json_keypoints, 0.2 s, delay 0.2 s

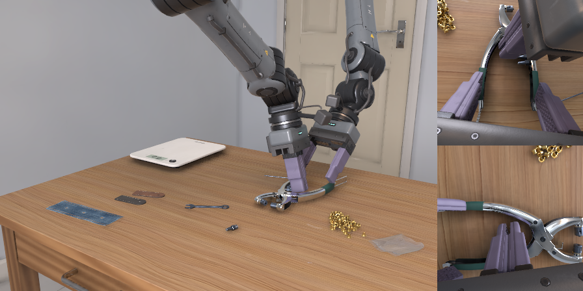R 239 -38 22, 28 -10 -96, -5 -99 9, 4. L 253 29 36, -21 -65 -73, -95 31 0, 72. Base. Camera 525 -923 366, -46 85 -27, 88 47 -1
{"right": {"points": [206.0, -26.2, 137.1, 239.7, -26.1, 21.3, 238.4, -50.1, 23.4]}, "left": {"points": [278.5, 106.9, 123.1, 209.2, 43.2, 35.7, 296.5, 14.5, 35.7]}, "base": [0.0, 0.0, 0.000]}

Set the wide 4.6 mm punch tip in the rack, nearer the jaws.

{"right": {"points": [210.5, -25.9, 137.1, 243.8, -24.1, 21.4, 245.1, -43.9, 23.1]}, "left": {"points": [272.3, 109.3, 110.8, 203.9, 47.9, 21.0, 291.5, 19.6, 20.9]}, "base": [0.1, 0.1, 0.000]}
